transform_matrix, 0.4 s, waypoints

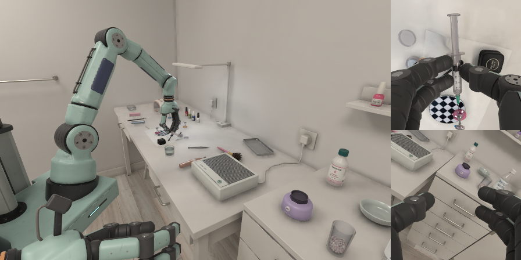R 539 -86 978, 58 76 -30, 79 -44 42, 60, tips 0 -42 177, 15 40 178, -15 40 178. L 221 721 821, 0 0 -100, -47 -88 0, 7, tips 0 16 176, 15 -13 178, -15 -14 178. Camera 673 -307 1273, -26 89 -38, 96 28 0
right matrix: -0.186 0.795 0.578 0.539 0.482 -0.438 0.759 -0.086 0.856 0.420 -0.301 0.978; gripper: 0.060; thumb: 0.000 -0.042 0.177; index: 0.015 0.040 0.178; middle: -0.015 0.040 0.178
left matrix: 0.881 -0.472 0.001 0.221 -0.472 -0.881 0.002 0.721 0.000 -0.003 -1.000 0.821; gripper: 0.007; thumb: 0.000 0.016 0.176; index: 0.015 -0.013 0.178; middle: -0.015 -0.014 0.178

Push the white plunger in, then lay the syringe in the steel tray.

right matrix: -0.186 0.795 0.578 0.539 0.482 -0.438 0.759 -0.086 0.856 0.420 -0.302 0.978; index: 0.015 0.041 0.178; middle: -0.015 0.041 0.178
left matrix: 0.881 -0.473 0.000 0.222 -0.473 -0.881 0.000 0.721 0.000 0.000 -1.000 0.828; gripper: 0.000; thumb: 0.000 -0.007 0.165; index: 0.015 0.006 0.170; middle: -0.015 0.005 0.170
